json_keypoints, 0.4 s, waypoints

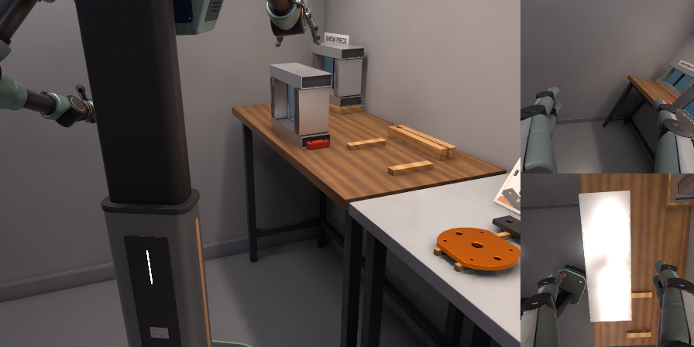R 674 -282 1233, 16 8 -98, 45 -89 0, 126, tips 0 -75 145, 12 74 147, -12 74 147. L 379 332 1057, 98 0 -20, 8 -94 34, 126, tips 0 75 145, 12 -74 147, -12 -74 147. Base. Camera -991 -405 1386, 92 15 -37, 15 -99 -4
{"right": {"points": [654.5, -291.0, 1351.3, 640.7, -216.4, 1233.1, 706.5, -346.8, 1233.3], "thumb": [0.0, -75.3, 145.4], "index": [11.5, 74.2, 147.0], "middle": [-11.5, 74.2, 147.0]}, "left": {"points": [261.3, 331.8, 1081.3, 384.3, 263.9, 1081.9, 373.2, 400.7, 1031.7], "thumb": [0.0, 75.1, 145.4], "index": [11.5, -74.1, 146.5], "middle": [-11.5, -74.1, 146.5]}, "base": [0.0, 0.0, 0.000]}

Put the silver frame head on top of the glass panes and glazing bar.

{"done": true}
